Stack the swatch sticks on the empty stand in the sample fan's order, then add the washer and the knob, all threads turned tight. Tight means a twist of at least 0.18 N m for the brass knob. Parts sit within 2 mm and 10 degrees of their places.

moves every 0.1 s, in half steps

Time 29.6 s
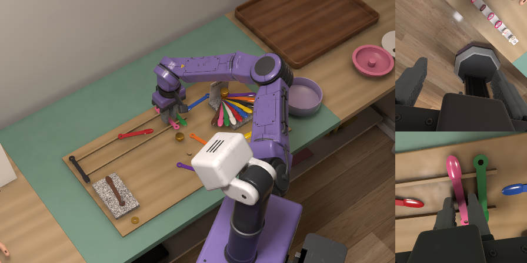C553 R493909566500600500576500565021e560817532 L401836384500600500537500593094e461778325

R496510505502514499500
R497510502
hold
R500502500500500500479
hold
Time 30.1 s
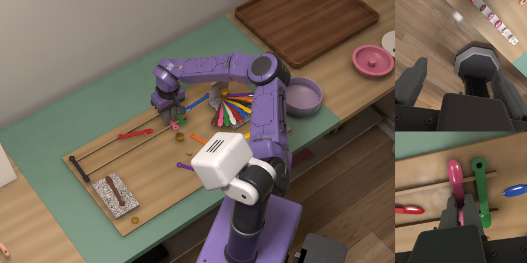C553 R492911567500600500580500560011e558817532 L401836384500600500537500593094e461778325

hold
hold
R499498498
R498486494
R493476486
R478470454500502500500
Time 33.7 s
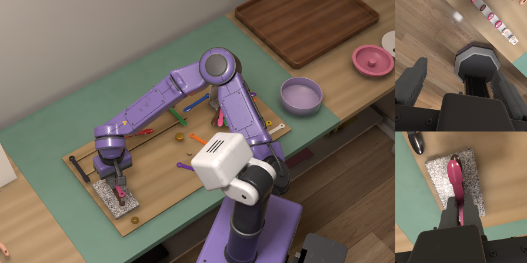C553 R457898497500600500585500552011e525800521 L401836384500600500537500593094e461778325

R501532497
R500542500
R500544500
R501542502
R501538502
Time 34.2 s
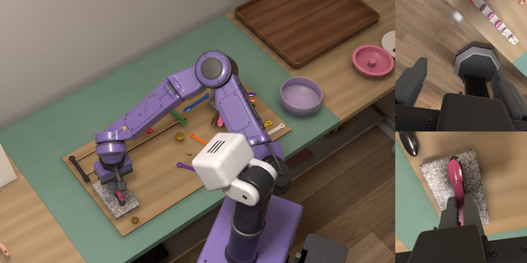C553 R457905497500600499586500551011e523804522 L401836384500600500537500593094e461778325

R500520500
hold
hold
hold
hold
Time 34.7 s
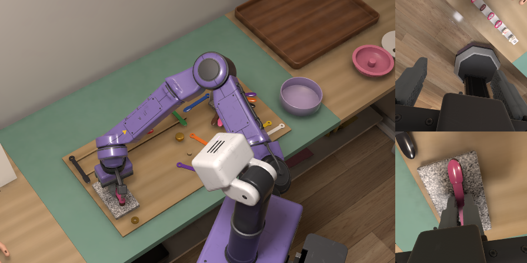C553 R457907497499600501586501551011e522804522 L401836384500600500537500593094e461778325

R500504500
R500502500
R500500500
R500500500499500498512
R500502500499500498500
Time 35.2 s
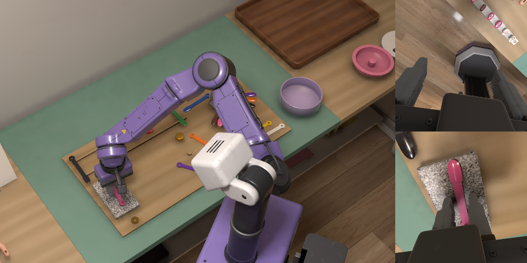C553 R457907497500600500586500551023e522804522 L401836384500600500537500593094e461778325

R502500499
R502492499
R503486501500502500500
R506488513500514500500
R515494529500532500500
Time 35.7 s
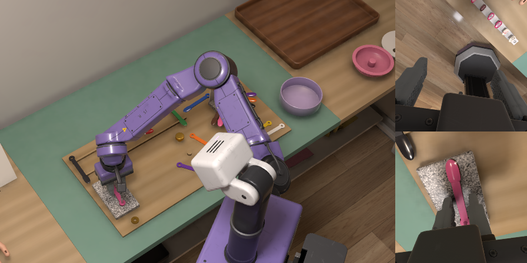C553 R458905498500600500588500547023e523804522 L401836384500600500537500593094e461778325

R529498560500566500500
R545500586500596500500
R555498608500620500500
R562500618500630500500
R563500622500636500500e585516524
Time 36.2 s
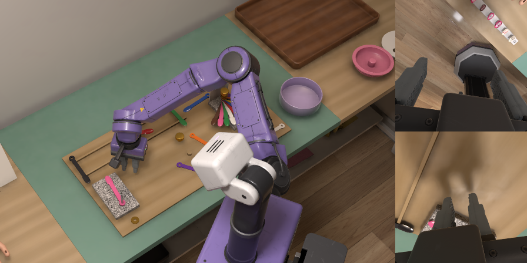C553 R468905518500600500596500472023e537806528 L401836384500600500537500593094e461778325

R563500622500638500500
R563500622500640500500
R563500622500640500503
R564500624501640497500
R565500625501640497500
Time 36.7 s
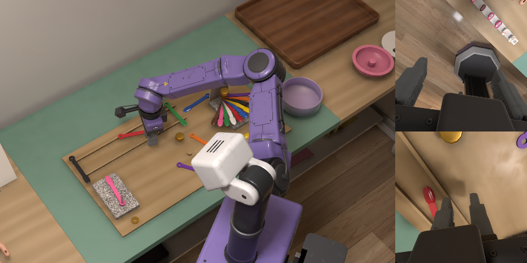C553 R481905545499600499523499403026e554811531 L401836384500600500537500593094e461778325

R565500625501640497500
R564500624502638499500
R560500614502630499500
R553500602502616499500
R540506575502584499500
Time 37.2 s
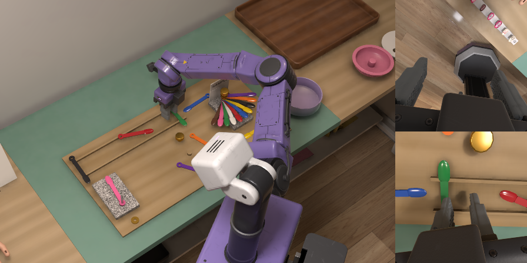C553 R494905569499600499432499427026e562818532 L401836384500600500537500593094e461778325

R524512549502552499500
R512512524502524499500
R504506509502510499500
hold
hold
hold
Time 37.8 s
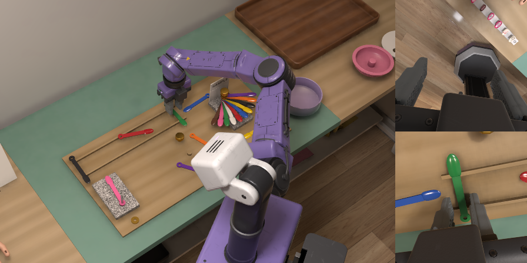C553 R496907574500600500421500439026e562819532 L401836384500600500537500593094e461778325

R501512502
R501522502
R501524502
R500516500
hold
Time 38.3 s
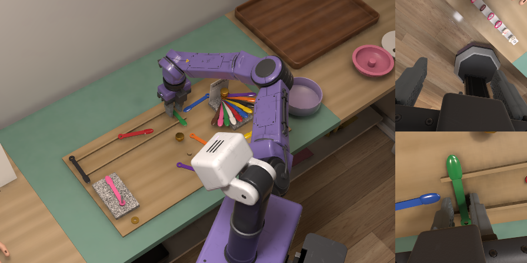C553 R497910574500600500421500439026e560820533 L401836384500600500537500593094e461778325

R500502500500500500474
hold
hold
hold
R499498498
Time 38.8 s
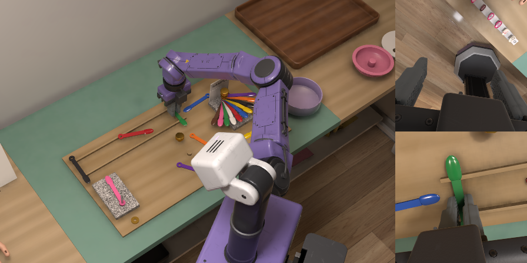C553 R496911574500600500421500439011e560820533 L401836384500600500537500593094e461778325

R498486494500494500500
R494476487500486500500
R482472464500460500500
R470476438500432500500
R456478411500402500500e495474496
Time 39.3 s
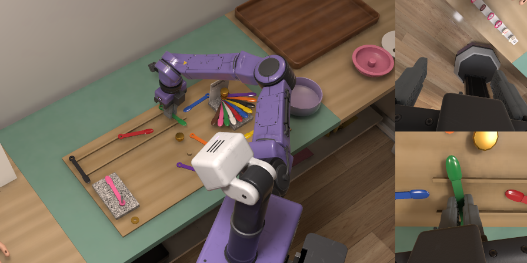C553 R493906567500600500441500419011e562818532 L401836384500600500537500593094e461778325

R447480396500384500500
R443482386500374500500
R442482385500370500500
R442482385500370500500
R441482383497370499500
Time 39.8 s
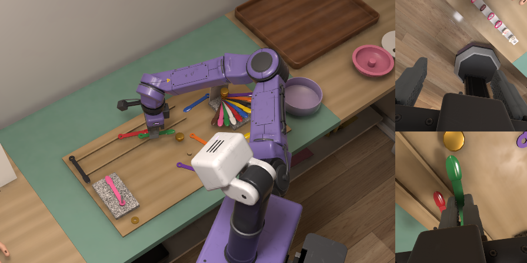C553 R481902543500600501532501405011e556811531 L401836384500600500537500593094e461778325

R442482382497370499500
R442482382497370499500
R442482382498370501500
R441482383498370501500
R441482383498370501500
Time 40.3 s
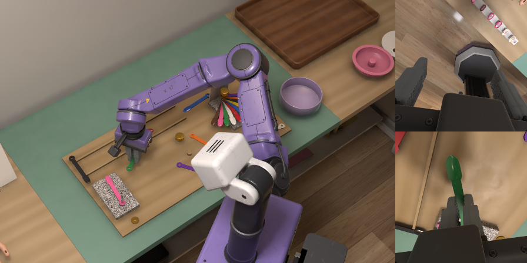C553 R468898517500600501597500474011e543804528 L401836384500600500537500593094e461778325

R440482386498372501500
R445484392498382501500
R452486407498396501500
R466496433498426501500
R479508459500454500500
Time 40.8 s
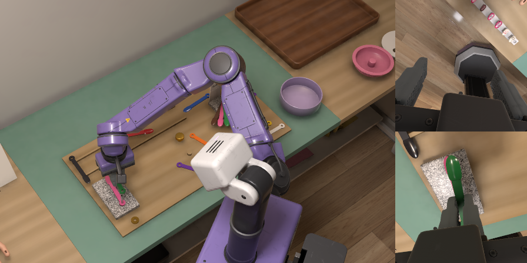C553 R458896497500600500587500549011e528800522 L401836383500600500537500593094e461778325

hold
R497506492
R499502498498498501500
hold
R500500500
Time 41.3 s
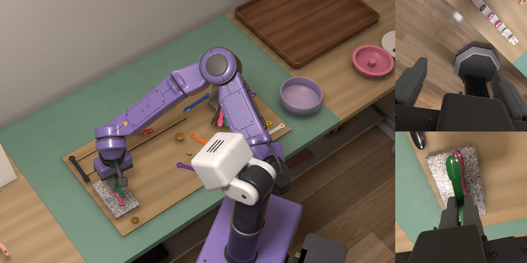C553 R457897496499600500584501554011e526800522 L401836384500600500537500593094e461778325

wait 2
R500502500
R501506497
R501518497502500499500
R499530498
R500538500
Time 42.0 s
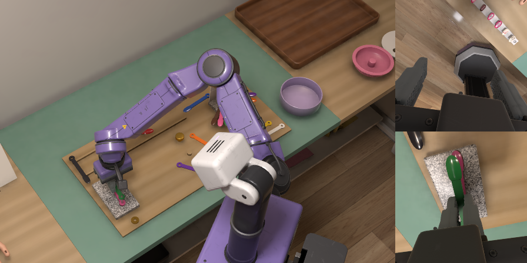C553 R457900495500600500584500554011e524801521 L401836384500600500537500593094e461778325

R500540500
R501534502
R500526500
R500516500
hold
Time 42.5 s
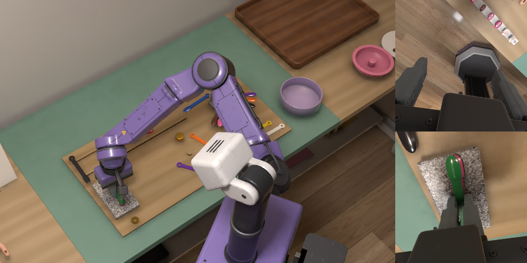C553 R457907495500600500584500554011e521804522 L401836384500600500537500593094e461778325

hold
hold
R500498500500500500512
hold
hold
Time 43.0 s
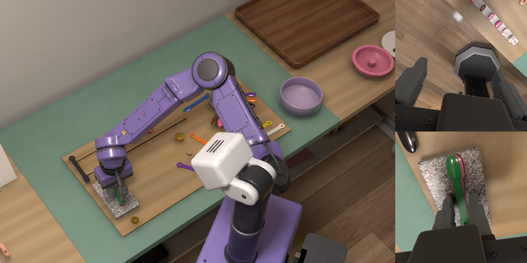C553 R457907495500600500584500554023e521804522 L401836384500600500537500593094e461778325

R500494500
R500486500
R502476499
R502464499
R500438500
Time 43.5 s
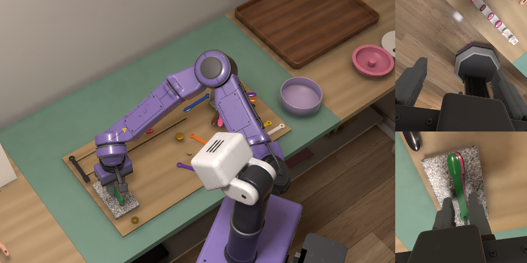C553 R457902495500600500584500554023e523803522 L401836384500600500537500593094e461778325

R500412500
R500392500
R502392499499500498500e536454489
R502412499
R500440500
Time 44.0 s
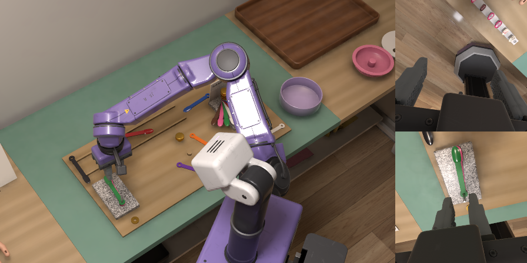C553 R457881495500600500584500554023e530794520 L401836384500600500537500593094e461778325

R498468501
hold
hold
hold
R502500499
hold
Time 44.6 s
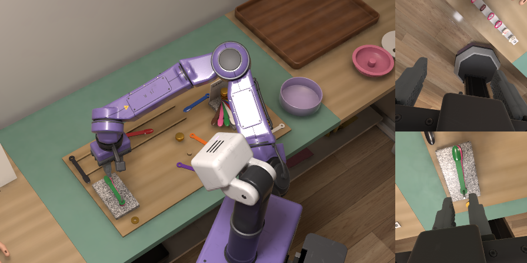C553 R457879495500600500584500554023e531793520 L401836384500600500537500593094e461778325

B501500501
B502500503
hold
hold
hold
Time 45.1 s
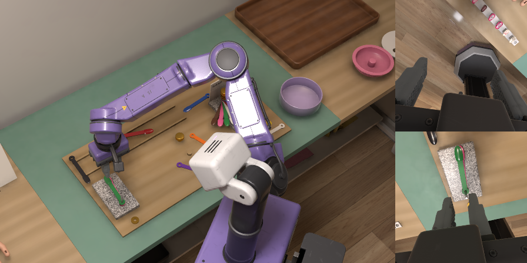C553 R456879495500600500584500554023e530793520 L400836383500600500536500593094e461778325

hold
hold
hold
hold
R512502506500514500500
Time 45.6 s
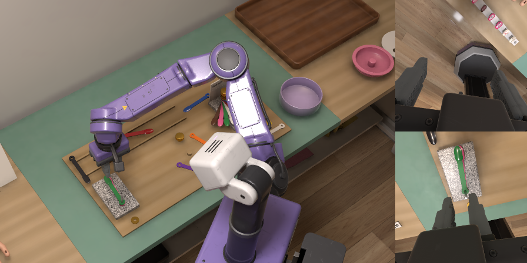C553 R456879495500600500584500554023e530793520 L400836383500600500536500593094e461778325

R530506516500532500500
R559514532500564500500
R584522544500592500500
R605526556500614500500
R611528559500622500500
